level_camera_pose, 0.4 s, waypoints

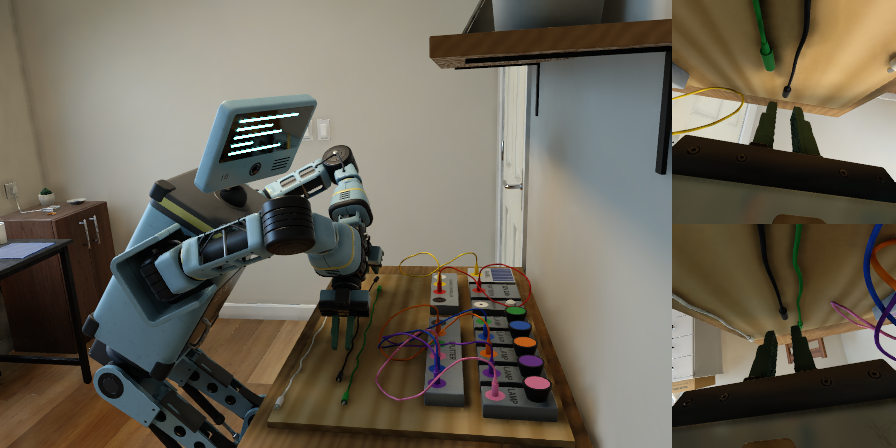R -20 558 1114, -13 67 -73, 99 0 -17, 19. L 76 558 1596, 28 68 68, -93 0 37, 19. Base. Camera 631, -1 25 97, 100 6 0
R495639529487567427599500483019 L519639649528568568407500537019 B500500500

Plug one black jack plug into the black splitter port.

R494650519484567428598500478019 L522650660526567569406500534019
